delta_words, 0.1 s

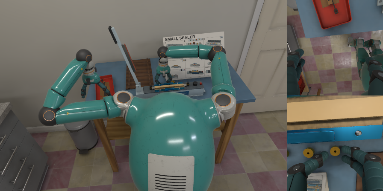R 72 789 1008, -1 100 -1, -100 -1 -4, 27, tips 0 -23 145, 12 21 147, -12 21 147. L -309 652 770, 0 100 0, 99 0 -11, 126, tips 0 75 145, 12 -74 147, -12 -74 147. Base. Camera 826, -5 66 75, 100 8 0

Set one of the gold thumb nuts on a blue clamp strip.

R right 1 down 11 tipaway 0 close 1t500500500i500500500m500500500 L right 0 B500500500
